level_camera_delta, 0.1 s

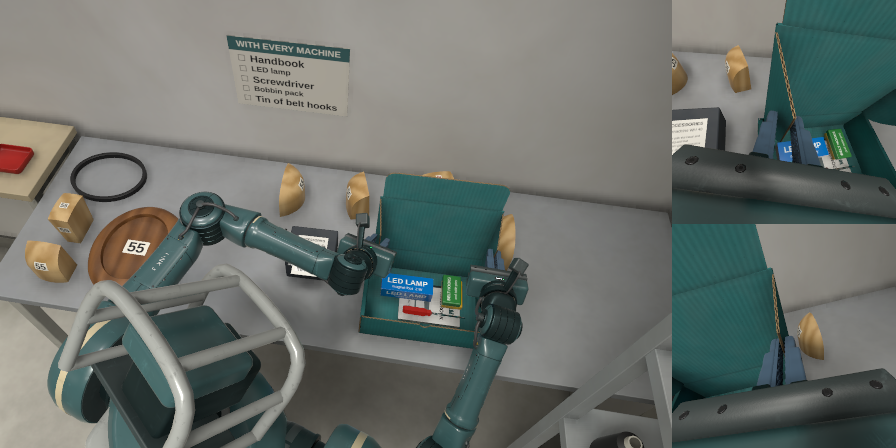R 354 930 592, 20 34 92, 98 -2 -21, 5. L 110 935 631, 36 57 74, 90 -2 -43, 19. Base. Camera 1964, 1 81 59, 100 -2 0

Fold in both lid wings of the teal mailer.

R500501500500500500495 L503499500502500499499 B500500500
